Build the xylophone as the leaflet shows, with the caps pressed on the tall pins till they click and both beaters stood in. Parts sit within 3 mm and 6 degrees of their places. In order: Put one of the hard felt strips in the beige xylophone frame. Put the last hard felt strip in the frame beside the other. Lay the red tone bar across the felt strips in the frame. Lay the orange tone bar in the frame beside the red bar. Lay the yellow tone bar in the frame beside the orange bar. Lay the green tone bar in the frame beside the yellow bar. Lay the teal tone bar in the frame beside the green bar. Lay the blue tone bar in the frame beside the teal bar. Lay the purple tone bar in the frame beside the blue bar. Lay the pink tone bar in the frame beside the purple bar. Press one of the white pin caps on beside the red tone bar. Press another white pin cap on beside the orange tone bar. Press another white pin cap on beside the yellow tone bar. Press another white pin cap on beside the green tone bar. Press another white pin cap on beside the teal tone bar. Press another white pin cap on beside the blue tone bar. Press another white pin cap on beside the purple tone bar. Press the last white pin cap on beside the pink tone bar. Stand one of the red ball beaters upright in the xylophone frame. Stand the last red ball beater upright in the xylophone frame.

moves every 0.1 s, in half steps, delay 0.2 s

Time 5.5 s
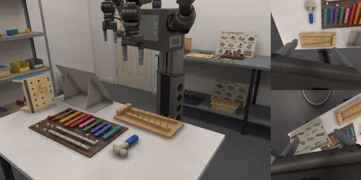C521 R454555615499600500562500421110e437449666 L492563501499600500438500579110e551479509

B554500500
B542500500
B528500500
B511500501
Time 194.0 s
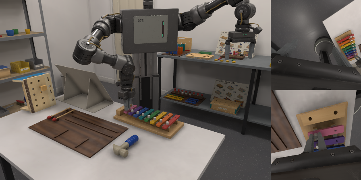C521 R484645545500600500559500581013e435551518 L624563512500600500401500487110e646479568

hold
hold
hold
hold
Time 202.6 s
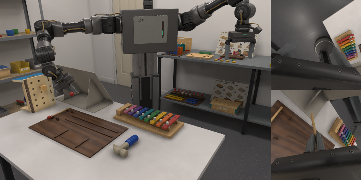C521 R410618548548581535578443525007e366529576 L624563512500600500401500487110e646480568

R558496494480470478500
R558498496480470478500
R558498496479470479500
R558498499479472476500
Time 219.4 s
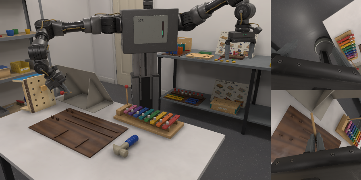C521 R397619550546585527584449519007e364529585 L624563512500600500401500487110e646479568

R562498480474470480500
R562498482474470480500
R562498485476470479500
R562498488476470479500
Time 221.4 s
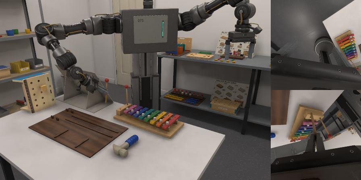C521 R456617547573563527483478596007e371534566 L624564512500600500401500487110e646479568

R568526522481476485500
R560542519485484489500
R538548512492490494500
R515540505
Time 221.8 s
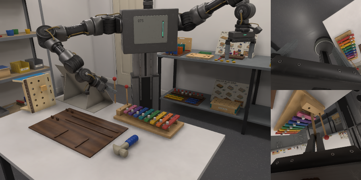C521 R467618550575558531465494594007e376537558 L624563512500600500401500487110e646479568

R501524501
hold
hold
hold
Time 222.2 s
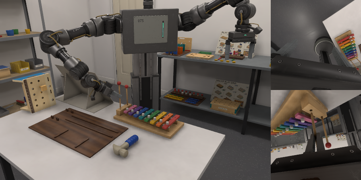C521 R474626552575557533459500591007e380543553 L624564512500600500401500487110e646479568

hold
R503500500
R501502501
R501506501
R500510500
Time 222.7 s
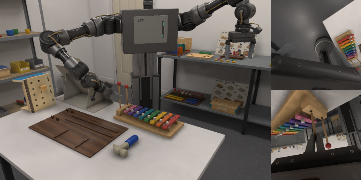C521 R474627552575557533460500591007e380543553 L624564512500600500401500487110e646479568

R500512500
R500512500
R500512500
R500512500
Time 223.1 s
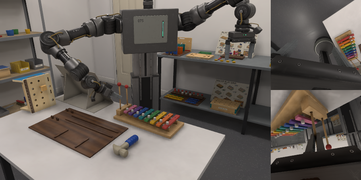C521 R474628552575557533459500591007e380544553 L624563512500600500401500487110e646479568

R500512500
R500512500
R500512500
R500512500
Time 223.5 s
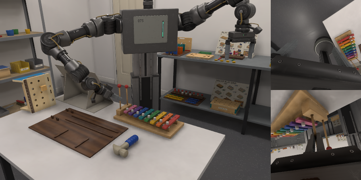C521 R474630552575557533460500591007e381545552 L624563512500600500401500487110e646479568

R501512501
R501512501
R500514500
R500496500
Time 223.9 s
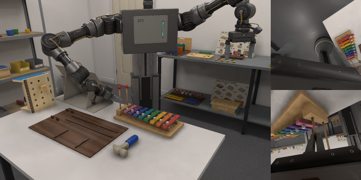C521 R474633552575557533459500591007e382547552 L624563512500600500401500487110e646479568

hold
hold
hold
hold
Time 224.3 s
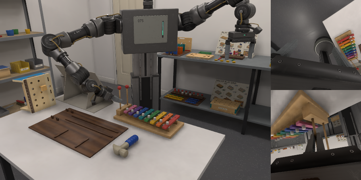C521 R474633552575557533460500591007e382547552 L624564512500600500401500487110e646479568

hold
R500502500
R500504500
R500508500
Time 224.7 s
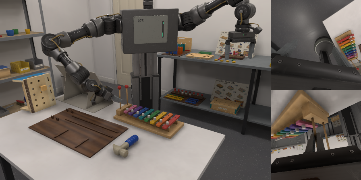C521 R474633552575557533460500591007e382547552 L624563512500600500401500487110e646479568

R500510500
R500510500
R500510500
R500510500
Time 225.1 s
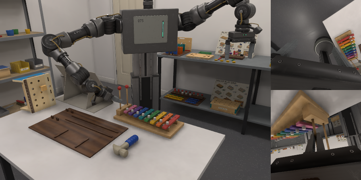C521 R474634552575557533460500591007e382548551 L624563512500600500401500487110e646479568

R500512500
R499512501
R500512500
R500510500
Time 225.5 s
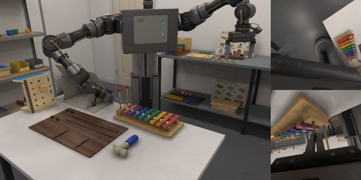C521 R474636552575557533460500591007e383549551 L624563512500600500401500487110e646479568

R500500500
hold
hold
hold
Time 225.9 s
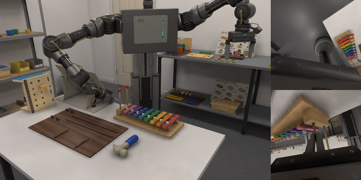C521 R474637552575557533459500591007e383549551 L624563512500600500401500487110e646479568

hold
hold
hold
R500500500500500500509
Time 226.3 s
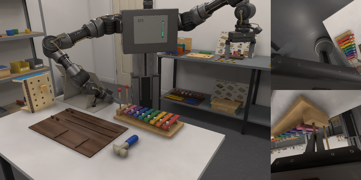C521 R474637552575557533460500591007e383549551 L624563512500600500401500487110e646479568

hold
hold
R501500501500500500517
hold
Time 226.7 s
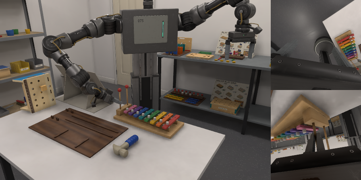C521 R474637552575557533460500591007e383549551 L624563512500600500401500487110e646479568

hold
hold
hold
hold
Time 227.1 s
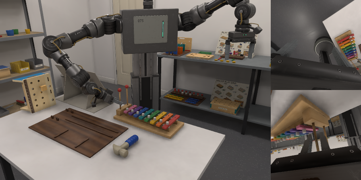C521 R474637552575557533460500591024e383549551 L624563512500600500401500487110e646479568

R486496494
R472492487
R449486476
R437482465
R434474444
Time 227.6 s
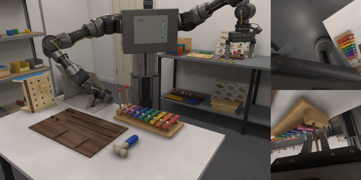C521 R472636551575557533460500591024e382548552 L624564512500600500401500487110e646479568

R445468426
R464466417
R479470419
R490478437
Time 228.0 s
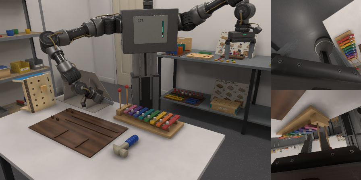C521 R461633544575557533460500592024e379543554 L623563512500600500401500487110e646479568

R495484459
R497492479
hold
hold
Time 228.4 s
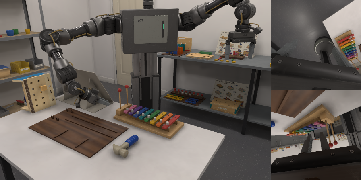C521 R457628530575557533460500591024e382541550 L624564512500600500401500487110e646479568

hold
hold
hold
hold
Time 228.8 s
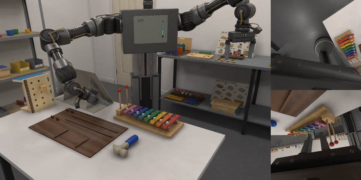C521 R457627528575557533459500591024e382541549 L624563512500600500401500487110e646479568

hold
hold
hold
hold
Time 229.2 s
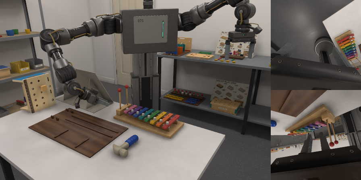C521 R457627528575557533460500591024e382541549 L624563512500600500401500487110e646479568

hold
hold
hold
hold
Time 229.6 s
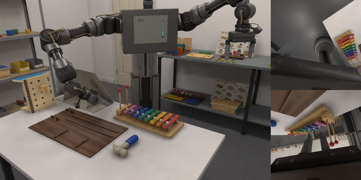C521 R457627528575557533460500591024e382541549 L624563512500600500401500487110e646479568

done
